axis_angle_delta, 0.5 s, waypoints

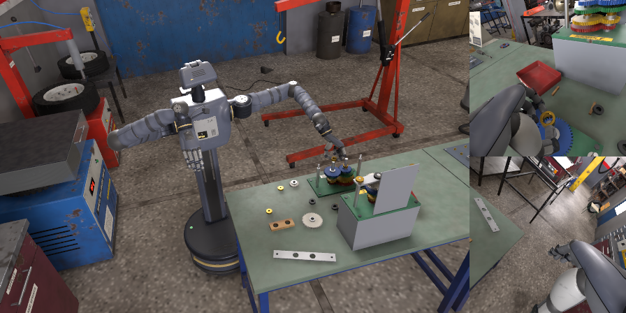R 493 -127 411, 0 0 -100, 100 0 0, 96, tips 15 -12 123, 21 106 124, 4 106 125, -13 107 122, -28 104 102. L 485 553 169, 33 -30 -90, -67 -74 0, 11, tips 18 -29 106, 17 -65 108, 6 -44 66, -10 -42 59, -21 -41 53. Base. Camera 1597 -272 1230, -77 21 -60, 33 94 -9

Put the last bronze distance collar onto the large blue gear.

right position: 0.0 0.0 0.0
left position: 0.0 -0.1 -1.0; rotation: 0.10 -0.99 0.02 3.3; gripper: 0.0; thumb: 0.0 -0.3 -0.1; index: 0.0 0.4 -0.2; middle: 0.0 0.0 0.0; ring: 0.0 0.0 0.0; little: 0.0 0.0 0.0
base: 0.0 0.0 0.0
